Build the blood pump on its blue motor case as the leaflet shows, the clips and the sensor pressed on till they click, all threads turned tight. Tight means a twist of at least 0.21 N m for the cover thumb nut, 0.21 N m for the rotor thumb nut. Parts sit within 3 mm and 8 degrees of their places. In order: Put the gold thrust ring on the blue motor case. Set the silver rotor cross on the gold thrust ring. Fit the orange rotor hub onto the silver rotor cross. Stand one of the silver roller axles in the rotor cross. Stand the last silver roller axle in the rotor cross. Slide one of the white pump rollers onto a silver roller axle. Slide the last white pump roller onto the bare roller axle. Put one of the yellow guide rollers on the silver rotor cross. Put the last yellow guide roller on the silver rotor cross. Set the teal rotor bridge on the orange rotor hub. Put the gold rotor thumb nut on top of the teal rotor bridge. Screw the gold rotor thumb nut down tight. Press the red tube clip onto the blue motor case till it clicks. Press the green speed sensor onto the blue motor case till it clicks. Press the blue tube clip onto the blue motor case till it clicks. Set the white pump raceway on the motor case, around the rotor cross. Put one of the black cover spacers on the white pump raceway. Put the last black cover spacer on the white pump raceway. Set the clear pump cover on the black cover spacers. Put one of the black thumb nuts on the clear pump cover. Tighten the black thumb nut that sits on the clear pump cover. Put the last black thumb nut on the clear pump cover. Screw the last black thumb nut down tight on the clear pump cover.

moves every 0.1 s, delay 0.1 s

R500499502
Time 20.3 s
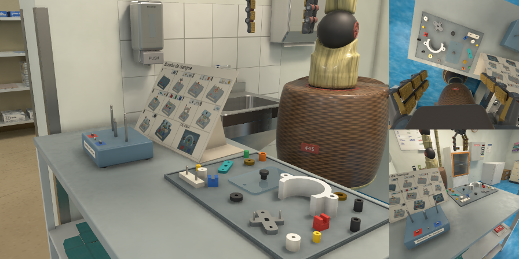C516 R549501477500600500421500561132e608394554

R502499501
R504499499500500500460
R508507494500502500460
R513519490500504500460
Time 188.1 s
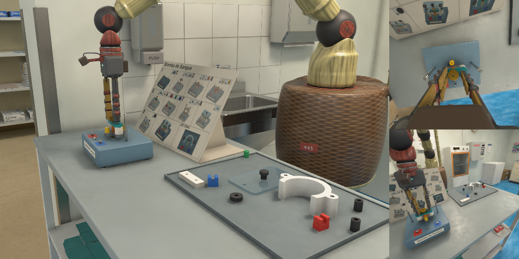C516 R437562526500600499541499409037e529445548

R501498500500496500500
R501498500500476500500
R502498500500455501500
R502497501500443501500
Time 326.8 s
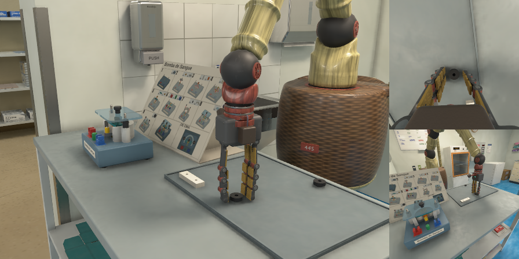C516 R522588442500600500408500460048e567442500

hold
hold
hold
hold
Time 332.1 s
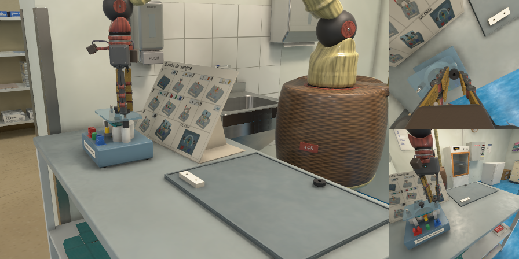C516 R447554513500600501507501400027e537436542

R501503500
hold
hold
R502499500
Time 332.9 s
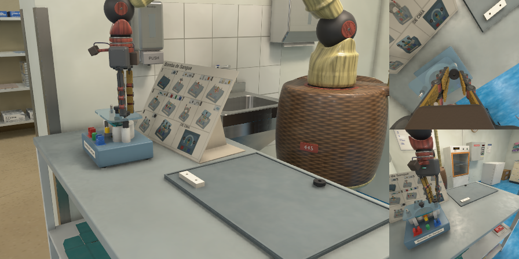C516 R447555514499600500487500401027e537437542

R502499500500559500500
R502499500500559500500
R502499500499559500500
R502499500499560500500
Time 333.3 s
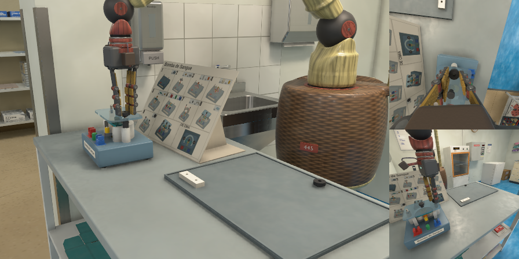C516 R447555514500600501418500442027e537437542

R502499500500559500500
R502499500500559500500
R502499501500559500500
R502499501500559500500
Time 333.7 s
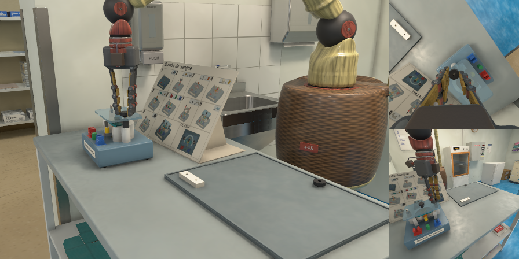C516 R447555514500600501402500522027e536437542

R502499501500559500500
R502499501500559501500
R502499501500559501500
R502499501500559500500
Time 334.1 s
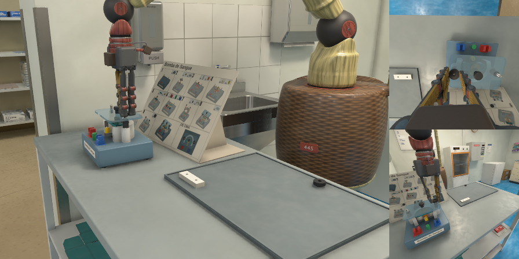C516 R447555514500600500451500587027e537437542

R502499501500559500500
R502499500500559500500
R502498500500559500500
R502498500500559500500
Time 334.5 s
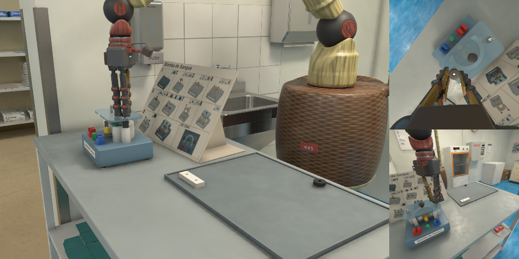C516 R447555513500600500531500595027e536437542

R502499500500559501500
R502499500500559501500
R502499500500559500500
R502498500500559500500
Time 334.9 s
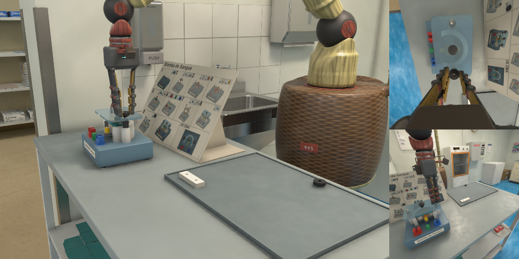C516 R447555513500600500591500541027e537437542

R502498500500559500500
R502498500500559501500
R502498500500559501500
R502498500500559500500
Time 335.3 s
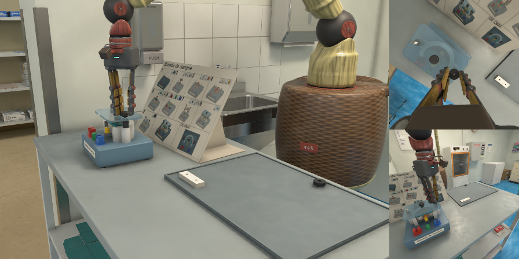C516 R447555513500600500592500460027e537437542

R502498500500555500500
R502498500500536501500
hold
R502498500500502500500
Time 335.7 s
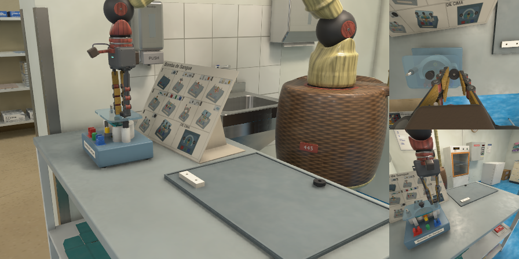C516 R447555513499600500551501414027e537437542

R502498500500500500500
R502498500500500500510
hold
hold
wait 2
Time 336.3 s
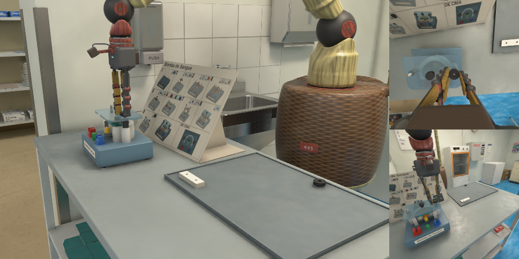C516 R447555513499600500550501414027e537437542

hold
R501498501500496500500
R501498501500477500500
R502498501500456500500
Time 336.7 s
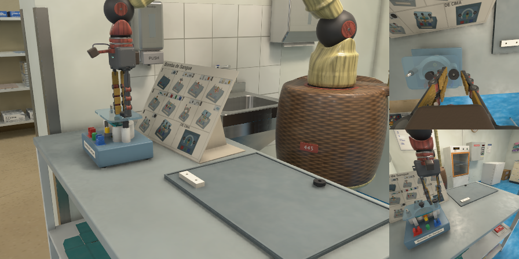C516 R447555513500600500552500415037e537437542

R502498500500443500500
R502498500500441500500
R502498500500441500500
R502498501500441500500
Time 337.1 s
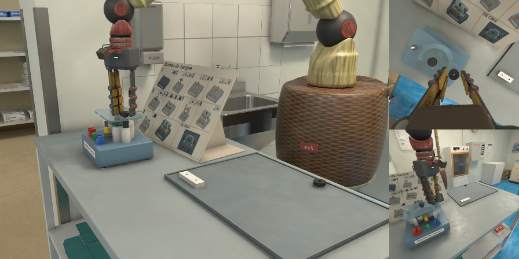C516 R447555513500600500595500469037e537437542

R502498501500441500500
R501498501500441500500
R501498500500441500500
R501498500500441500500
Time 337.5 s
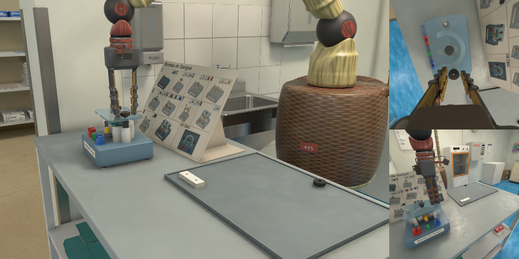C516 R447555514500600500587500549037e537437542

R502498500500441500500
R502498501500441500500
R502498501500441500500
R501498501500441500500
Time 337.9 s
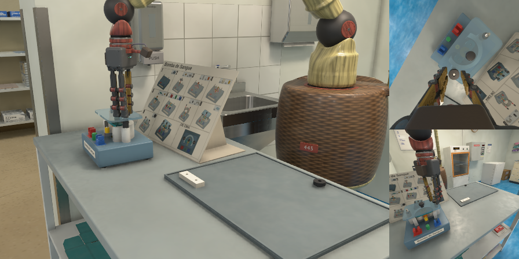C516 R447555514500600500522500598037e537437542

R501498500500441500500
R501498500500441500500
R502498500500441500500
R502498500500441500500
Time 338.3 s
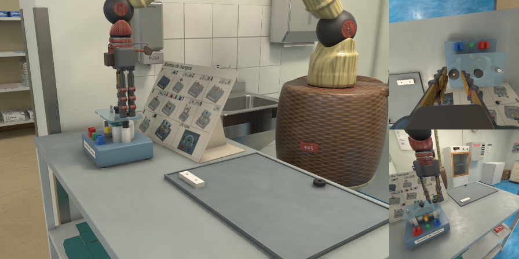C516 R447555514500600500443500582037e536437542

R502498500500441500500
R501497500500440501500
R501498500500440501500
R502498500500441500500
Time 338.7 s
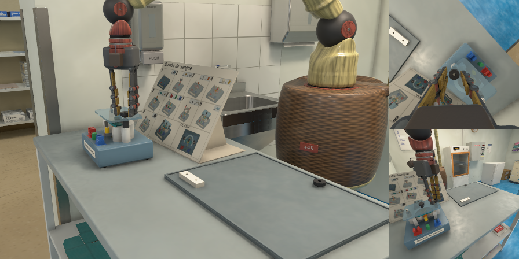C516 R447555514500600500401500512037e536437542

R502498500500441500500
R501498500500441500500
R502498500500441501500
R502498500500441501500
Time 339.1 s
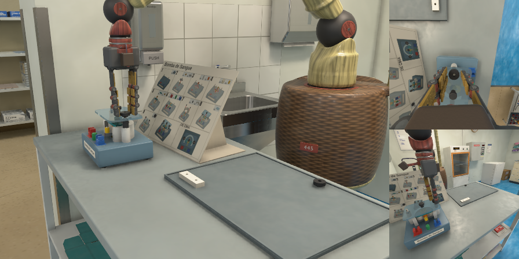C516 R447555513500600500425500434037e536437542

R502497500500441500500
R502498500500445500500
R502498500500464500500
hold
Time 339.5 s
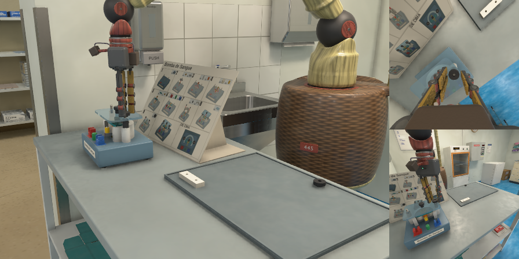C516 R447555513500600500487500401037e537437542

hold
R501498501500500500480
hold
hold
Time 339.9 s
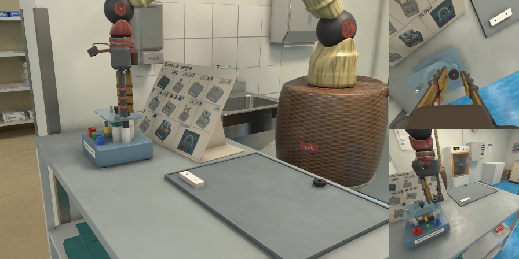C516 R447555513500600500509500400037e537437542

R502498500
hold
hold
hold
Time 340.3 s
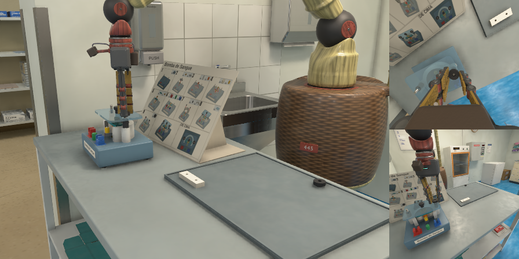C516 R447555513500600500509500400028e537437542

hold
R502498501500504500500
R502498501500523500500
R502498501500545500500
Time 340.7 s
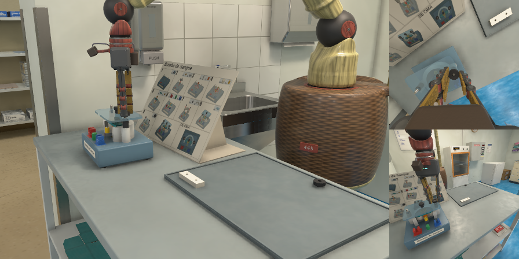C516 R447555513500600500508500400027e537437542

R502498501500557500500
R502498501500559500500
R502498501500559500500
R502498501500560500500
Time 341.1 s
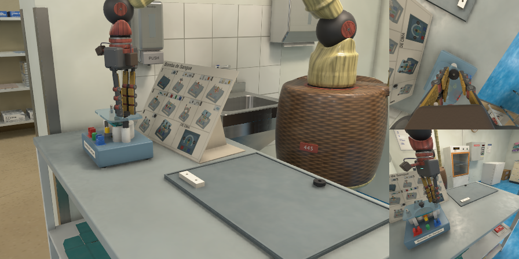C516 R447555513500600500441500419027e537437542

R502498501500560500500
R502498500500559500500
R502498500500559500500
R502498500500559500500
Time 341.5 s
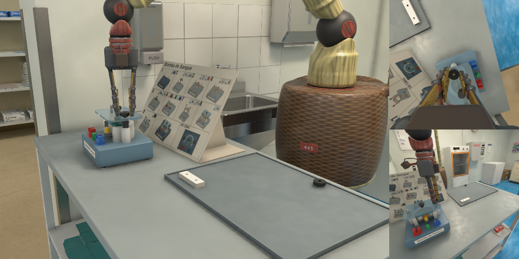C516 R447555514500600500402500479027e537437542

R502498500500559500500
R502498500500559500500
R502498500500559500500
R502498500500559500500
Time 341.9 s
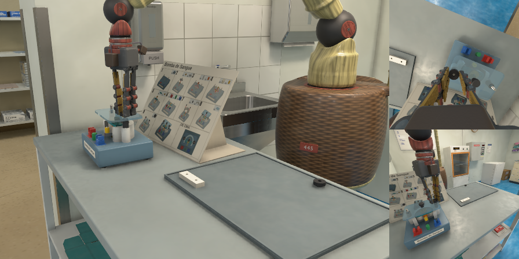C516 R447555514500600500425500567027e536437542

R502498500500559500500
R502498500500560500500
R502498500500560500500
R502498500500559500500
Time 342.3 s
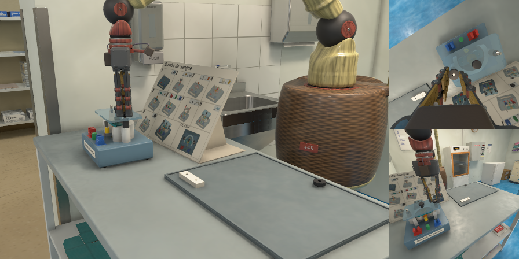C516 R447555514500600500499500600027e536437542

R502498500500559500500
R502498500500559501500
R502498500500559500500
R501498500500559500500
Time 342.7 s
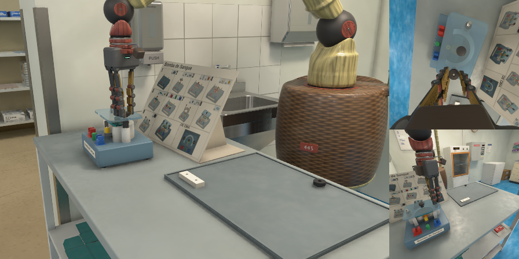C516 R447555514500600500574500567027e537437542

R501498500500559500500
R501498500500559500500
R501498500500560500500
R501498500500560501500
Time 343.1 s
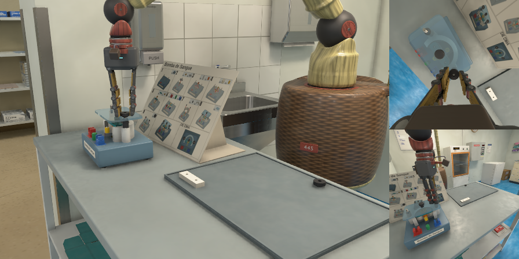C516 R447555513500600500600500491027e536437542

R502498500500559500500
R502498501500555500500
R502498501500536500500
R502498501500515500500
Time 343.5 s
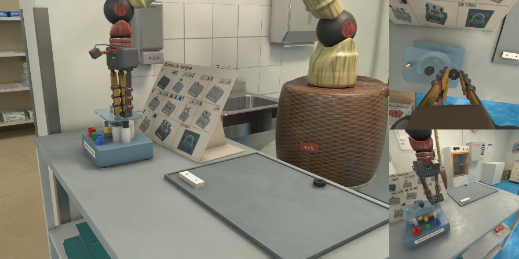C516 R447556513500600500561500421027e537437542

hold
hold
R502498501500500500510
hold
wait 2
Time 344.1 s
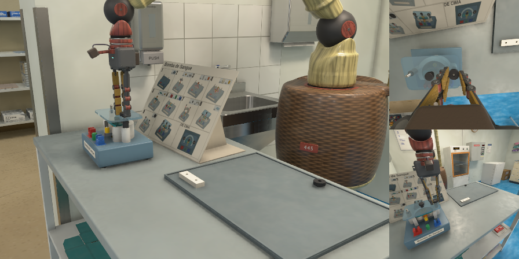C516 R447556513500600500550500413027e537437542

hold
hold
R501498499500496500500
R501498499500476500500
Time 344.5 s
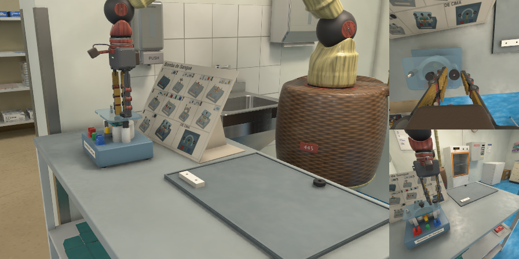C516 R447555514500600500550500413037e537437542

R502498500500455500500
R502498501500444501500
R502497501500441501500
R502497501500441500500
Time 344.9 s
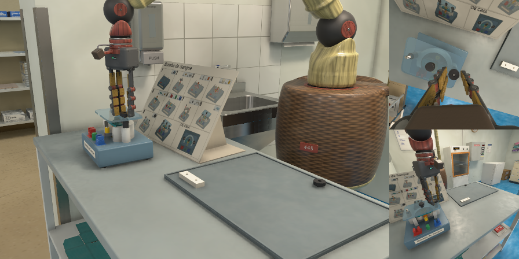C516 R447556513500600500586500449037e537437542

R502498500500441500500
R501499500500441500500
R501498500500441500500
R502498501500441500500
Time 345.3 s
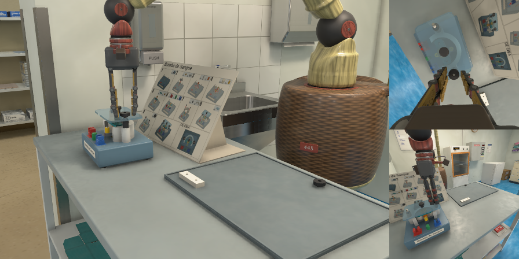C516 R447556513500600500595500530037e537437542

R502498501500441500500
R502498501500441500500
R501497500500441500500
R501498500500441500500
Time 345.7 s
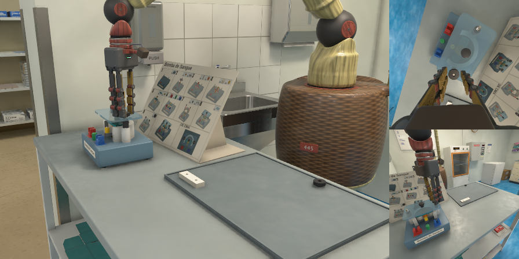C516 R447555514500600500542500591037e536437542

R501498500500441501500
R502498500500441501500
R502498500500441500500
R502498500501441500500
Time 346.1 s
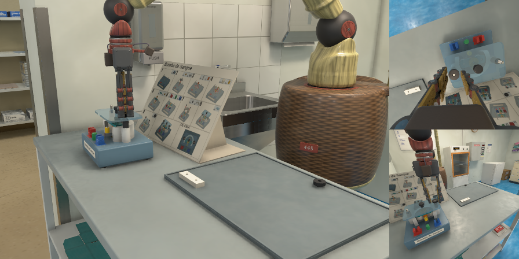C516 R447555514500600500461500592037e537437542

R501498500500441500500
R501498500500440500500
R501498501500441500500
R502498500500441500500
